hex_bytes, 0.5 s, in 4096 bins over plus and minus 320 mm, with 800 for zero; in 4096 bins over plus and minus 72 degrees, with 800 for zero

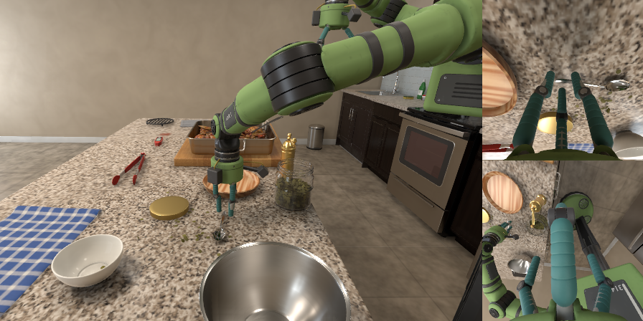R 267 -1 847, 0 100 0, 70 0 72, 102. L -33 379 622, 0 100 0, 46 0 -89, 32. Camera 403, 0 36 93, 100 -1 0

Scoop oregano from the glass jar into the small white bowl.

8008008008008008000007F18038138008017F2AFA
